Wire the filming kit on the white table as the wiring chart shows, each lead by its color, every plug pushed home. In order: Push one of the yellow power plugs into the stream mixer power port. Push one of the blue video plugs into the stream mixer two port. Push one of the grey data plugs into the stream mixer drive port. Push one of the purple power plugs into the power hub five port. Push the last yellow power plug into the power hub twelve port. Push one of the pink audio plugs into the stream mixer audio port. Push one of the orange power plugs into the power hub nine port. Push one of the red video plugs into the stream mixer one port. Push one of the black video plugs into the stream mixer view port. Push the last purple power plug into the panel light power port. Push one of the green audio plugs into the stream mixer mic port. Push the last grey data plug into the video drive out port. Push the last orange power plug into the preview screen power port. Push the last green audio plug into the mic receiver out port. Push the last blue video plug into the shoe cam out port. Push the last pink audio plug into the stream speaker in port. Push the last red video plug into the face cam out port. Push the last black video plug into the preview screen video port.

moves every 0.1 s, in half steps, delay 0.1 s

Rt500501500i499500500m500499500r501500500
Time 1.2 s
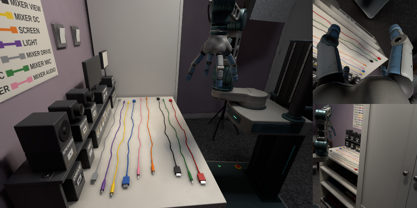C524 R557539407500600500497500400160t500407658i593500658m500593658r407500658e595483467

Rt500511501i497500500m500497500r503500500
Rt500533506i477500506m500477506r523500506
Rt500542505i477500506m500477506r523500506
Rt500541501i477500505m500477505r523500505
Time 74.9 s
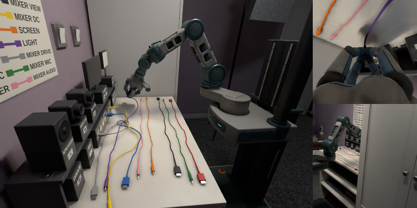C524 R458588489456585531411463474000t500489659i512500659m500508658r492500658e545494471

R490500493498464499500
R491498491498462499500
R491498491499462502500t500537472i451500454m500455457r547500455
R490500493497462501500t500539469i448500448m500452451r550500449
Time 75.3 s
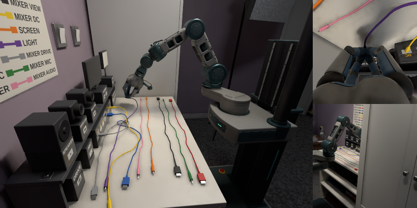C524 R455588486450585517421464451000t500489659i512500659m500508658r492500658e548493475

R487500494498464499500t500538470i450500451m500454454r548500452
R476504491498464499500i449500451m500453454r549500452
R463510489498466499500m500454454r548500452
R451512490500478500500t500533476i455500461m500459464r543500462
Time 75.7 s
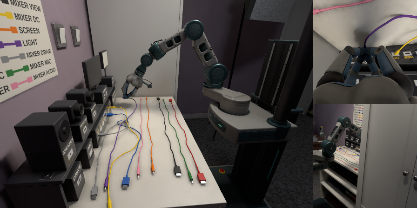C524 R452588484448585503437463432000t500489659i512500659m500508658r492500658e547495480

R448510493500492500500t500529481i460500469m500464471r538500470
R459506494t500524485i466500476m500470478r532500477
R474502499t500522487i469500480m500473482r529500480
R487498500
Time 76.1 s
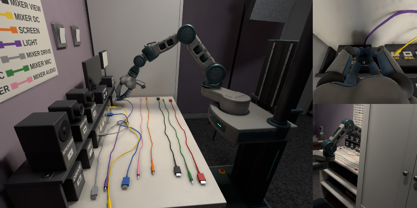C524 R442591482448586497444464426000t500489659i512500659m500508658r491500659e539499481

R490500498
R490500498
R489500499
R489496499
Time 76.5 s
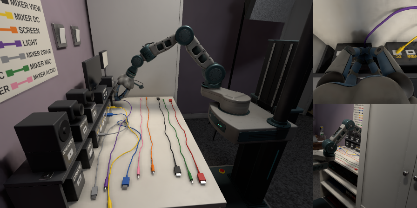C524 R440591482448586497444464426001t500489659i512500659m500508658r491500659e537501480

R487496499t500526484i464500474m500467476r534500475
Rt500529480i460500468m500463470r539500469
Rt500532477i456500463m500459465r543500463
Rt500535473i452500457m500456459r546500457
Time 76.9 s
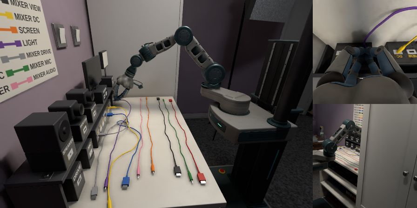C524 R439590482449586497443464426000t500489659i512500659m500508658r491500659e536501480

Rt500538470i449500451m500453453r549500451
Rt500539468i448500447m500452450r550500448
R490498498
R488496497
R485496495
R482496496
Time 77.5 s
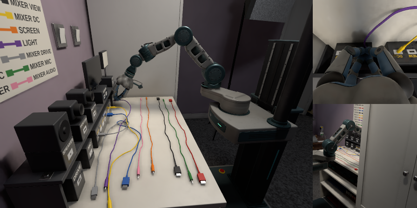C524 R439591482449586497443464426000t500489659i512500659m500508658r492500659e535501480

R480496495
R478496494
R478494494
hold
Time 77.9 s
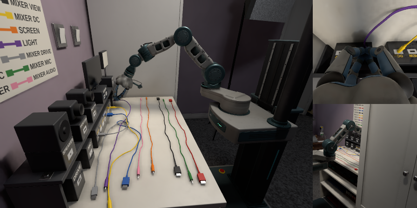C524 R438590482450586498443465426000t500489659i512500659m500508658r492500659e534502480

R490494498
R498498499
R502498501
R502498501
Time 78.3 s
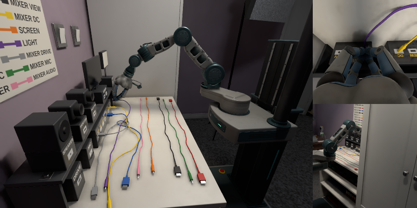C524 R437591482449586498443464426000t500489659i512500659m500508658r492500659e534502480

hold
hold
Rt500506494i485500491
Rt500487498i506500500
Ri508500500
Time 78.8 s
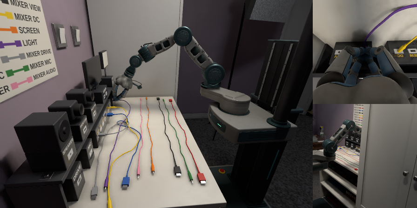C524 R437591482448585497444464426000t500489659i512500659m500508658r492500658e535501480

Rt500488499i505500500
Rt500500501i500500499
Rt500506501
Rt500507501i498500499
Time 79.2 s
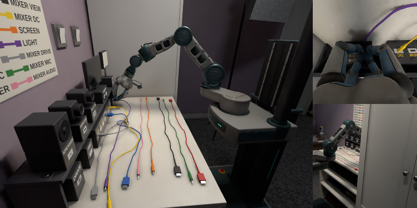C524 R437590482448585497444463426012t500476657i518500659m500507657r492500658e535501480

hold
Ri497500499
Ri496500499
hold
Rt500501500i499500500
hold
R506492501i501500499m500486489r517500486
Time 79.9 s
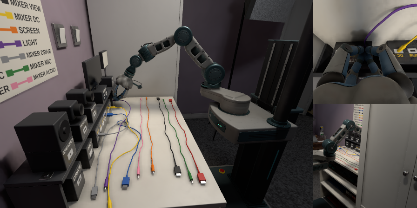C524 R437590482448585497444463426005t500484658i515500658m500507657r492500658e535501480

R519480502m500510500r491500499
R537468491500496500500m500510500r491500499
R555464473500488500500
R554472446500480500500e553476496
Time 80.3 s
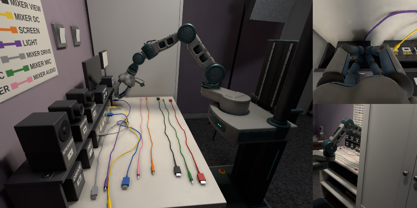C524 R443586481448585496445463425012t500484658i516500657m500515657r485500657e540498480

R537486418500472500500t500499500
R521496399500466500500
R514500391500464500500
R515498394499464502500m500499500
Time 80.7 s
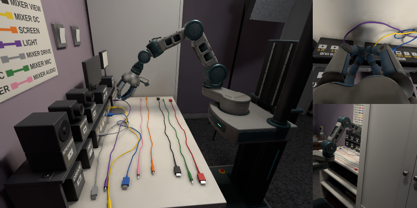C524 R450583463449585486463463415015t500483658i516500657m500518657r483500657e547494478

R515498397499464502500r501500500
R515500397499464502500
R515500394499464502500
R515498394499464502500
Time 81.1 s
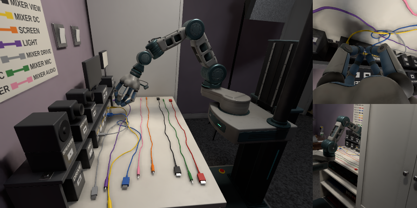C524 R454583440453584473487463408015t500483658i516500657m500517657r483500657e546494472

R514498396499464502500
R515498397499464502500
R516498395499464502500
R515498394499464502500e476516467
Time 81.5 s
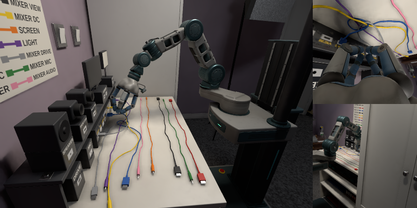C524 R457582417461584461512463408015t500483658i516500657m500517657r483500657e543494466

R515500394500464500500e473518463
R514498396499464502500e470516460
R514498396499464502500e469516457
R514498396499464502500e465520453
